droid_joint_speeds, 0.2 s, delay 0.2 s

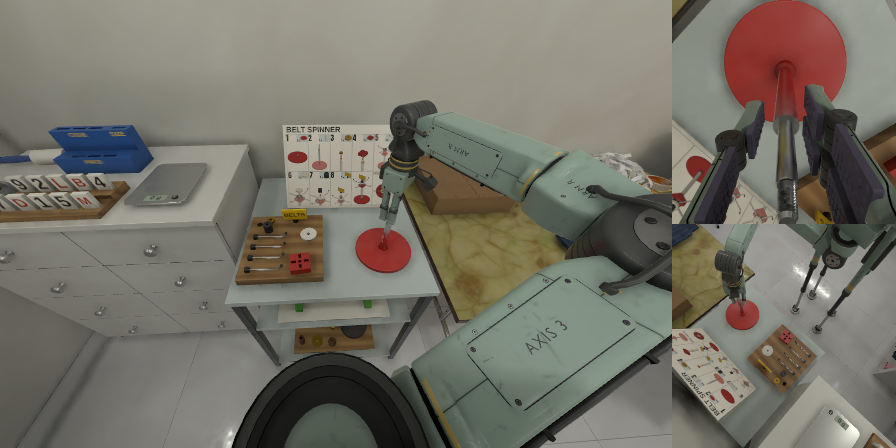R joints 74 112 -88 100 -68 88 155, 688 -181 167, 0 0 -100, -78 63 0, 31. Torso joints 575. Base. Head -3 45. Camera 237 -4 586, 70 -4 -71, -5 -100 0

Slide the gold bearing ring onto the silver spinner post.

[0.00, 0.08, 0.09, -0.06, 0.09, 0.09, -0.03, 0.74, 0.001, 0.000, 0.000, 0.00, 0.00, 0.00]
